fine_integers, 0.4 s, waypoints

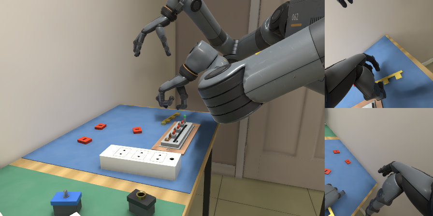R 533 -289 228, 0 0 -100, 100 0 0, 96, tips 17 -13 122, 29 106 123, 6 107 125, -18 107 121. L 458 -192 37, 0 0 -100, -98 20 0, 19, tips 18 -22 108, 26 -71 109, 6 -44 75, -13 -40 67. Base. Camera 425 622 296, 8 -95 -30, -100 -8 -1
53309,-28870,22821,-22208,-22212,1,9600,1682,-1271,12193,2906,10596,12350,560,10700,12461,-1797,10679,12108,45803,-19164,3713,-19868,24324,77,1855,1752,-2210,10791,2613,-7051,10868,560,-4379,7507,-1311,-4034,6705,0,0,0

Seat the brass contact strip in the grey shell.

53329,-28858,22814,-22206,-22219,2,9600,1682,-1267,12195,2905,10594,12351,560,10698,12462,-1797,10676,12109,45808,-19080,15,-19874,24331,-122,1868,1756,-2153,10802,2605,-7059,10863,560,-4381,7519,-1313,-4043,6706,1,0,2
